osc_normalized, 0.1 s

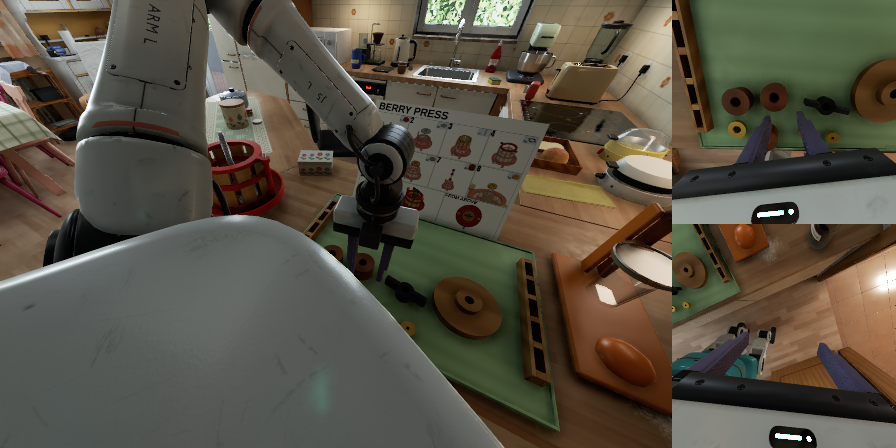R 330 -281 347, 0 0 -100, 0 -100 0, 128. L 314 272 70, 0 1 -100, 64 -76 -1, 47. Base. Head 58 44. Camera 113 69 471, 38 61 -69, 85 -53 0

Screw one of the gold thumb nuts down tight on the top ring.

[0.000, 0.000, 0.000, 0.000, 0.000, 0.000, -1.00, -0.026, -0.111, -0.031, -0.001, 0.006, 0.074, 0.27, 0.000, 0.000, 0.000, 0.000, 0.000]
